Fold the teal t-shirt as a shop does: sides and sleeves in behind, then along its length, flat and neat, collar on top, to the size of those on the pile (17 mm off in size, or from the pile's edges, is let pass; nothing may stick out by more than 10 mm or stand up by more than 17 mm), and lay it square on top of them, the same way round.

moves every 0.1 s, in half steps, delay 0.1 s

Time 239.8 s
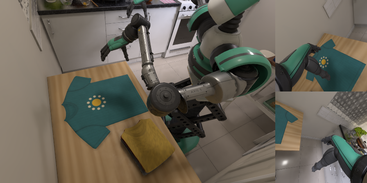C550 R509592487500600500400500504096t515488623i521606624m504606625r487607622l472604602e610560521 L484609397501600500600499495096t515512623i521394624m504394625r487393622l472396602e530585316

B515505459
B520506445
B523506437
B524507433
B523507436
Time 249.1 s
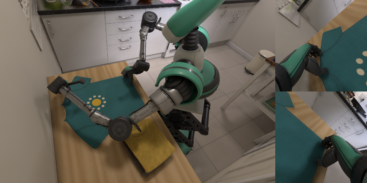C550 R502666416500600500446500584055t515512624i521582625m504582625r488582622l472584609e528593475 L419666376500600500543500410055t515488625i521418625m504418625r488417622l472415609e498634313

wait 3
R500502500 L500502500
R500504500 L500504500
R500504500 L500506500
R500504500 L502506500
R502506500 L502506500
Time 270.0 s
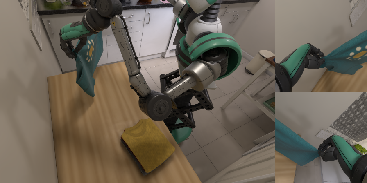C550 R452577452483598499402483494000t515546621i520558625m504557624r488554622l472556609e539559519 L452578359482598500598518500000t518454622i525441627m504447625r487452622l473450609e526596319

B506458582
B506458582
B506458581
B506459579
B505461576
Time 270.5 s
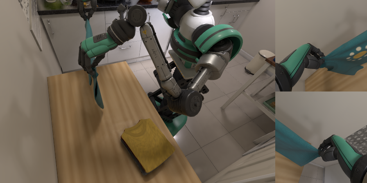C550 R444578429484598494408483464000t515546621i520559625m504557624r488554622l472556609e507559519 L472578340483598495594518529000t518453622i525441627m504447625r487452622l473450609e555596324

B504464570
B504467564
B504471558
B503474551
B502478542
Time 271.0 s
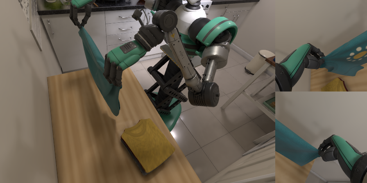C550 R443578410486598490420483443000t515546621i520559625m504557624r488554622l472556609e481559511 L491578330485598491584518551000t518453622i525441627m504447625r487452622l473450609e577596335

B502483532
B501489522
B500494512
hold
hold
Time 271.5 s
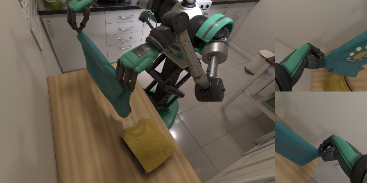C550 R443578402487598489425483436000t515546621i520559625m504557624r488554622l472556609e471559506 L499579327486598489579518558000t518453622i525441627m504447625r487452622l473450609e585596341

hold
hold
hold
hold
hold
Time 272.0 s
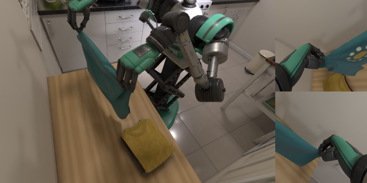C550 R444578402487598489425483436000t515546621i520559625m504557624r488554622l472556609e471559506 L499579327486598489579518558000t518453622i525441627m504447625r487452622l473450609e585596341

hold
hold
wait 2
R480500496500504502500 L470500489500504502500
R461500491497508503500 L440500476498508502500
R451500489497510503500 L429500470497508503500
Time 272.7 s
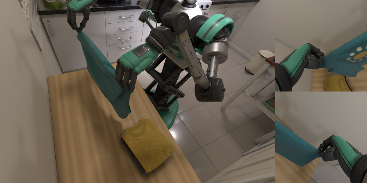C550 R442577402486598489424482437000t515546621i520559625m504557624r488554622l472556609e471559506 L497578326485598489580518557000t518453622i525441627m504447625r487452622l473450609e584595341

R451500489497510503500 L430500472497508503500
R456500488497508503500 L434498475497508505500
R459500489497508503500 L438496476497506505500
R461500489497508505500 L442498477497506505500
R459500491497508505500 L443500479497506505500
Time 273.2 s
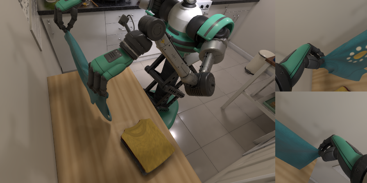C550 R430578399482598488420479444000t515546621i520559625m504557624r488554622l472556609e470560501 L478579319482598489583521551000t518453622i525441627m504447625r487452622l473450609e572591345

R461500491497506503500 L445500480497506505500
R463498490497506503500e502496484 L447498480497504505500
R467498491497506503500e502496484 L451498483497504503500
R469498491497506503500e502496484 L454498484497504503500
R469500493497506503500 L458498485499504506500
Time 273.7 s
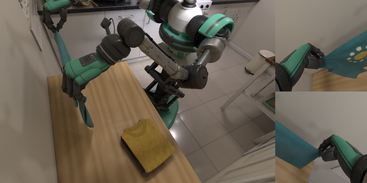C550 R419578396478597487417475450000t515546621i520559625m504557624r488554622l472556609e470560496 L464579314478597488585525546000t518453622i525441627m504447625r487452622l473450609e563585349

R471498493497504503500 L460498487499504506500
R473500494499504504500 L461498489497504503500
R475498494499504504500 L465498490
R479498495500504502500 L469498491499502504500
R480500496498504502500 L471500492499502504500
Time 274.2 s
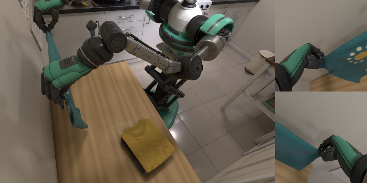C550 R411578394475596487416472453000t515546621i520559625m504557624r488554622l472556609e471560492 L453579311475596488586528543000t518453622i525441627m504447625r487452622l473450609e556578354

R482500496 L475500492
R482500496500502502500 L477498493498502502500
R484498498500502502500 L480498496
R488500499500502502500 L484498498
R490500500 L488500497500500502500
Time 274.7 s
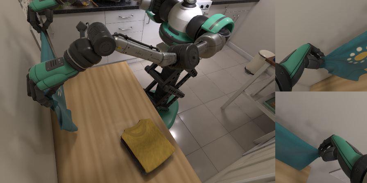C550 R406578393474596486415470456000t515546621i520559625m504557624r488554622l472556609e471561489 L446579309473596487586530541000t518453622i525441627m504447625r487452622l473450609e551571359

R492500500500500502500 L490500500
R494498501 L494500501500500502500
R497500503 L495498503
R500504502 L500502502
R500508502 L502506502
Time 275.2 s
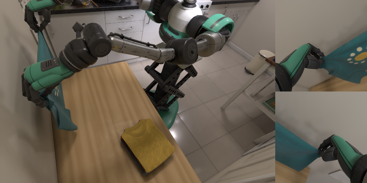C550 R404578393473595486415469456000t515546621i520559625m504557624r488554622l472556609e471561488 L444579309472595487586531541000t518453622i525441627m504447625r487452622l473450609e549567362

R500514502 L505516503500498500500
R502520502500498500500 L509522506500496500500
R502524502500496500500 L513526507500496500500
R501528504498494500500 L514528509500496500500
R501528504 L514528509500496500500
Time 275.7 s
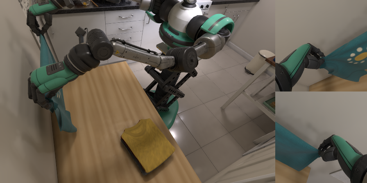C550 R404583394473595486416469455000t515546621i520559625m504557624r488554622l472556609e471563490 L445584310472595486585531542000t518453622i525441627m504447625r487452622l473450609e551576358

R501526504500496500500 L514528511500496500500
R501526504500496500500e497506512 L514526509500496500500
R501526504500494500500 L516524512500494500500
R501522504500494502500 L520524513500494500500
R501524504500494502500 L521524515500494500500
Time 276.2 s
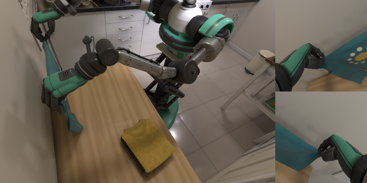C550 R404590395474595484418469451000t515546621i520559625m504557624r488554622l472556609e470566493 L449591313473595485583531546000t518453622i525441627m504447625r487452622l473450609e556587355

R503524507500492500500 L523524515500492500500e527530488
R505526505500492500500 L523524517500492500500
R505524505498492502500 L524526520500492502500
R505526507498492502500 L526528520500492502500
R505526507500492502500 L526526520500494500500
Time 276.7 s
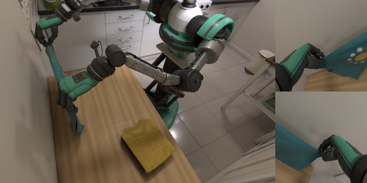C550 R405597396474595482422468446000t515546621i520559625m504557624r488554622l472556609e469570497 L455598317473595483580532551000t518453622i525441627m504447625r487452622l473450609e563596352

R506526508500494502500 L527526518500494500500
R510526508498494502500 L524526520500494500500
R512526511 L525526518498496502500
R514524511500496502500 L523526517498496502500
R516526512 L521526517
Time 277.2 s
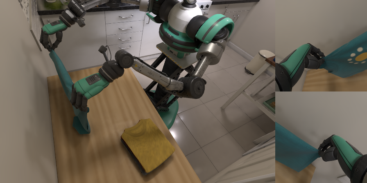C550 R406604398474594479426466442000t515546621i520559625m504557624r488554622l472556609e469574502 L461605322473594480576534555000t518453622i525441627m504447625r487452622l473450609e571605351

R517526514 L519526517
R519526515498500500500e503506525 L519526515500500502500
R519528517498500502500e503506525 L519526515
R521526517 L521526515498500502500
R523526517500500502500 L521528517
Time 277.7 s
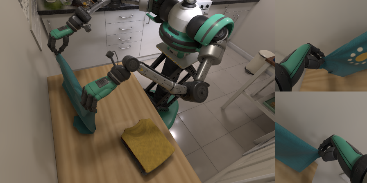C550 R411612401473594478427465442000t515546621i520559625m504557624r488554622l472556609e469576508 L467613326472594479575535556000t518453622i525441627m504447625r487452622l473450609e577611351

R523526517 L523528517
R523528517498500502500 L523526517500500502500
R523526517498500502500 L523526517
R525526518498500502500 L525526518498500502500
R526526520 L525526518497500503500
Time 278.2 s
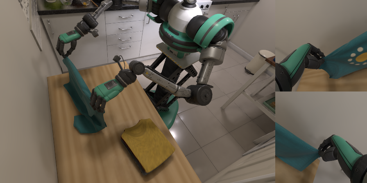C550 R417619406471593477427463442000t515546621i520559625m504557624r488554622l472556609e471580515 L473620331470593478574537556000t518453622i525441627m504447625r487452622l473450609e585616351

R526528520500500502500 L526528520
R527526518497500503500 L526528520500500502500e535510500
R526528520 L526528520498500502500
R528528521500500502500 L526526520497500503500
R528528523499500504500 L528528521
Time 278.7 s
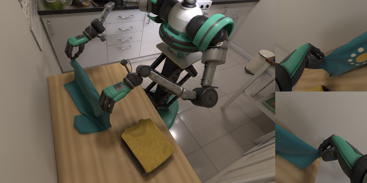C550 R424627411469592475428460443000t515546621i520559625m504557624r488554622l472556609e473583522 L480627336468592476573540555000t518453622i525441627m504447625r487452622l473450609e594620352

R528526521 L528526521498500502500
R518514512 L518516512
hold
hold
hold
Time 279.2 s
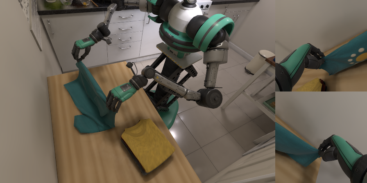C550 R429632415467591474429458443000t515546621i520559625m504557624r488554622l472556609e475585526 L485633340466591475573542554000t518453622i525441627m504447625r487452622l473450609e601623353

R500500500498500500500
hold
hold
hold
hold
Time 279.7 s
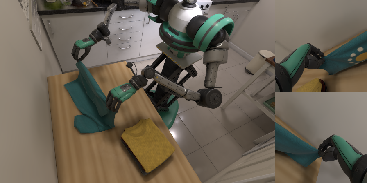C550 R429632414467591473429458444000t515546621i520559625m504557624r488554622l472556609e475586526 L485633339467591475573542554000t518453622i525441627m504447625r487452622l473450609e601623353

hold
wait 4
R508504508500500502500e502496509 L509504506500500502500
R517510514497500503500e506498518 L518510512499500504500
R521512517 L523512517499500504500
R521512515497500503500 L523510517497500503500
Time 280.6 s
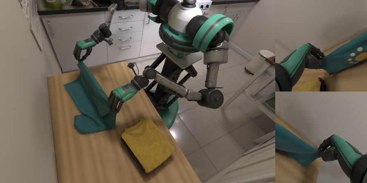C550 R431633416466590472430456444000t515546621i520559625m504557624r488554622l472556609e475585528 L487634341465590475572543554000t518453622i525441627m504447625r487452622l473450609e603623353

R521514515 L521514515
R521514515498498502500 L519516515498500502500
R521516515 L521516515
R521516515500500502500 L521516515499500504500
R521516515499500504500 L521516515497500503500
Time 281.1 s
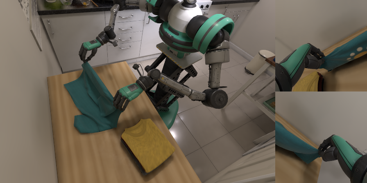C550 R437637420465589471431454445000t515546621i520559625m504557624r488554622l472556609e478587532 L493638345463589473571546553000t518453622i525441627m504447625r487452622l473450609e610625355

R521516517497500503500 L521518515498500502500
R521518517 L519518517498500502500
R519518515498500502500 L519518515
R519520515497500503500 L521520517499500504500
R521522515 L521520517497500503500
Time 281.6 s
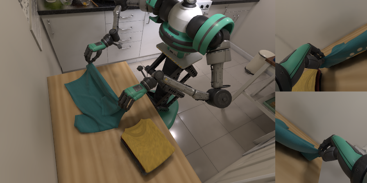C550 R442642424462587469432451446000t515546621i520559625m504557624r488554622l472556609e480589536 L498643349461587471570548552000t518453622i525441627m504447625r487452622l473450609e617626357

R523522517497500503500 L521522515497500503500e525498506
R523522517 L521524515497500503500
R521524517497500503500 L521526517
R519526515 L521524517497500503500
R521526515497500503500 L521524515
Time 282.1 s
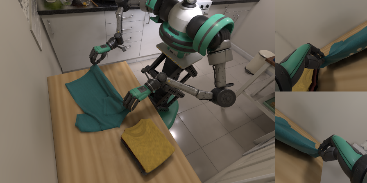C550 R448648428460585467434448447000t515546621i520559625m504557624r488554622l472556609e482591539 L504649353458586469569552551000t518453622i525441627m504447625r487452622l473450609e624626360

R521524515 L521524515497500503500
R519522515498500502500 L519524515
R515522514500500502500 L517522514500500502500
R514520511500502502500 L514520511498500502500
R514518511498502502500e500502500 L514520511498500502500
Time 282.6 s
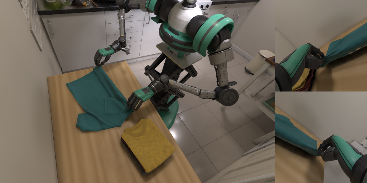C550 R453655432458584465435445448000t515546621i520559625m504557624r488554622l472556609e484593541 L509655357456584468567555550000t518453622i525441627m504447625r487452622l473450609e630627363

R514518511 L514520511
R514518511500500502500 L514518509500500502500
R514518509500500502500 L512516509
R512518509500502502500 L512516509500500502500
R510516508 L512516509
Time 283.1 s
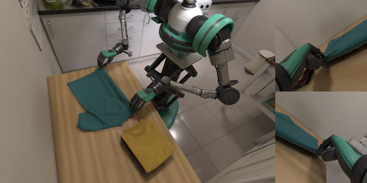C550 R457659435456583465435444449000t515546621i520559625m504557624r488554622l472556609e485594541 L512660360455583467566556549000t518453622i525441627m504447625r487452622l473450609e633627366

R510516508500502502500 L512516509498500502500
R512516509498502502500 L510516508
R510514508 L510516508
R509514506500502500500 L509514506
R507512504 L507512506e504496499
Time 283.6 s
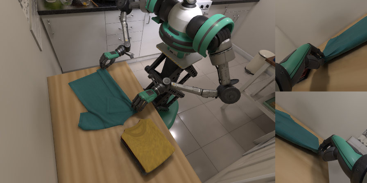C550 R459664437455582465435442451000t515546621i520559625m504557624r488554622l472556609e486597541 L515664362454582466566557549000t518453622i525441627m504447625r487452622l473450609e636627368

R505506503500502500500 L505508503
hold
hold
R500500500 L500498500
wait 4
Rt504521489i500483494 Lt501477487i495522491m501508496r500499500
Rt502511495i500489496m500497498r500503500l500502500 Lt500487494i495515494m501503498r500495500l499495500
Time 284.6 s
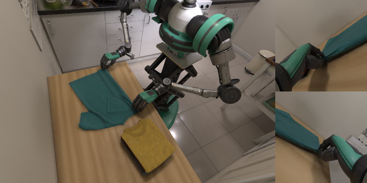C550 R460665437454582465434442451000t515546621i520559625m504557624r488554622l472556609e486598540 L516666363454582466566557549000t518453622i525441627m504447625r487452622l473450609e636627368

Rt500495501i500498499m500502500r500506500l500506500 Lt498504500i494504497m500496499r500489501l499491500
Rt499486503i499503500m500505501r500508500l500506500 Lt497514503i494497499m500492500r500486501l500489500
Rt499484503i499504500m500505501l500506500 Lt498517503i497497499r500492500
Rt500488503i500504501 Lt499514502m500494501r500496499l501494500
Rt500496501m500501500 Lt499505500m500498500
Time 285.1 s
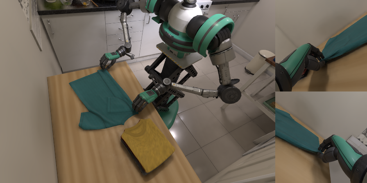C550 R460665437454582465434442451011t515535623i521561625m504561625r487561621l472562609e486598540 L516666363454582466566557549010t515465624i521440625m504439625r487438622l472439609e636627368

Lt500499500m500501500l500498500
Rt500500499i500501500m500501500r500502500l501502500 Lt500499500i500499500m500499500r500498500l500498500
R500498500 L500498500m500499500
Rt500497500i500503500m500504500r500504500l500504500 Lt500503500i501497500m500496500r500496500l500496500
R500496500i500503500 L500496500
R502496500t500496500i500504500m500504500r500504500l500504500 L502496500t500503500i500497500
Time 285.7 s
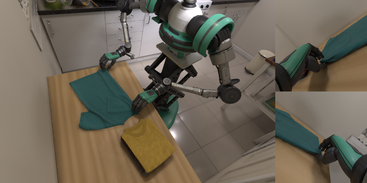C550 R460665437454582465434442451021t515529624i521564626m504565625r487565622l472567609e486598541 L516666363454582466566557549020t515471624i521436626m504435625r487435621l473433609e636627368

R502496500i500503500m500503500l500503500 L502496502t500503500i500497500m500497500r500497500l500497500
R503496503t500497500i500503500m500503500r500503500l500503500 L503496503t500503500i500497500
R503494503t500497500i500503500m500503500r500503500l500503500 L503496503t500504500i500496500m500496500r500496500l500496500
R503494503t500496500i500504500m500503500r500503500l500504500 L503496503m500498500r500498500
R505494503t500496500m500503500r500503500 L505494503t500504500i500496500m500496500r500496500l500496500
